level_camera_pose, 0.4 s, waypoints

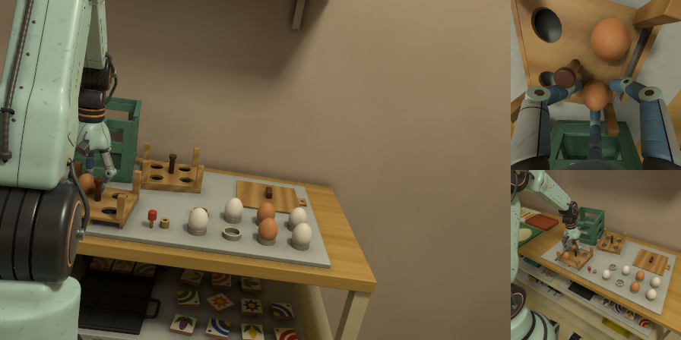R -303 438 916, 0 100 0, -96 0 30, 48, tips 0 -32 146, 28 16 146, -28 15 146. Base. Camera 488, 6 35 94, 98 -18 0
R424609479500600500404500530048t500500500i500500500m500500500 B500500500

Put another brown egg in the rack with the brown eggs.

R426595479500600500404500530051t500499501i502501501m499502500
